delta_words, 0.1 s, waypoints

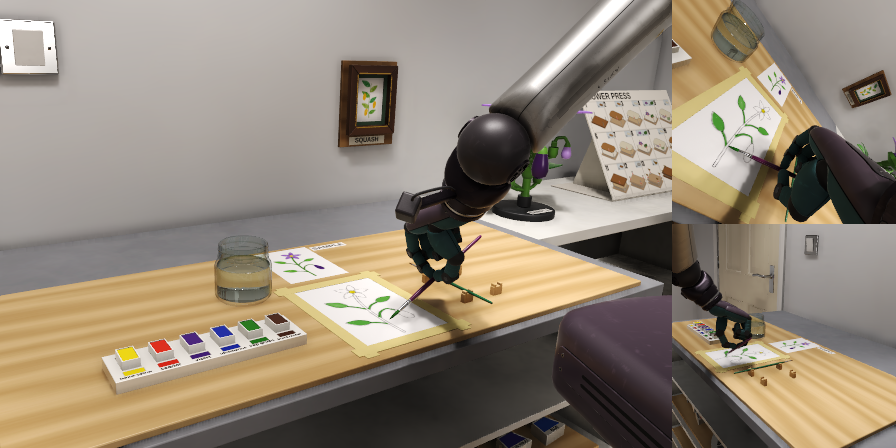R 149 302 771, 22 96 16, -51 -2 86, 0, tips 17 37 106, 19 53 109, 7 44 65, -10 42 58, -21 40 53. Base. Camera 359, 1 28 96, 100 -4 0

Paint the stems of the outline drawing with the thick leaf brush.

R right 12 down 1 near 17 tipright 1 open 1t501502498i500497497m500500501r500500500l501500500 B499500500
